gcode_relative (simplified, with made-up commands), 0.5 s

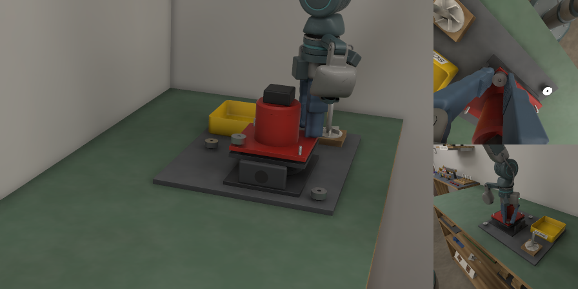R 538 46 86, 0 0 -100, -70 72 0, 24. Camera 40 1086 488, 53 -77 -36, -82 -58 4

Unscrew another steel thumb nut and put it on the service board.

G91 G1 X-5.4 Y-9.6 Z0.2 A0.3 B0.0 C49.5 S33.9
